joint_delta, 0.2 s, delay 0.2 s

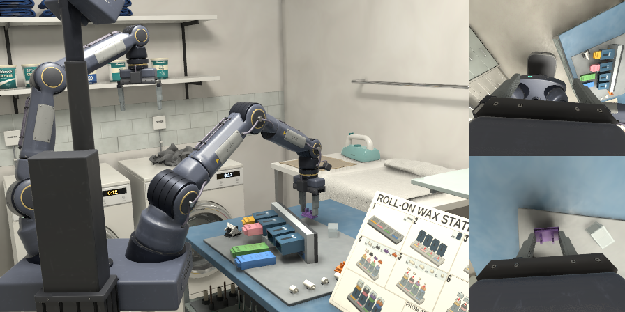R joints 32 46 -20 57 0 64 4, 472 -599 62, 0 0 -100, -74 -67 0, 47. L joints -51 34 2 49 -14 113 48, 373 -56 457, 0 0 -100, 0 -100 0, 110. Torso joints 576. Base. Camera -1294 -471 622, 98 7 -20, 6 -100 -4

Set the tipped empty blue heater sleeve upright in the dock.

R540530486461532497566494 L500500500500500500500500 B500500500
